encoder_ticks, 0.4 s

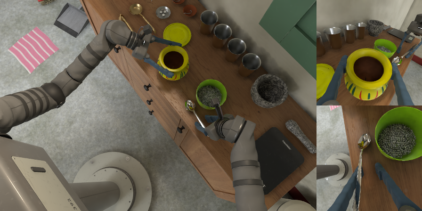R joints 70 35 -86 83 -108 74 -60, 578 -98 820, 1 42 -91, 99 -11 -5, 34. L joints 21 17 -2 92 -136 84 -76, 642 157 896, 51 -75 -42, -83 -56 0, 115. Camera 311 -148 1772, 18 22 -96, 76 -65 -1
2844,2450,1069,2997,816,2886,1363,34,2291,2239,2030,3094,501,3001,1183,115

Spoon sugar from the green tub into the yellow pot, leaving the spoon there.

2861,2389,1057,2856,929,3000,1102,36,2291,2239,2030,3094,501,3001,1183,107
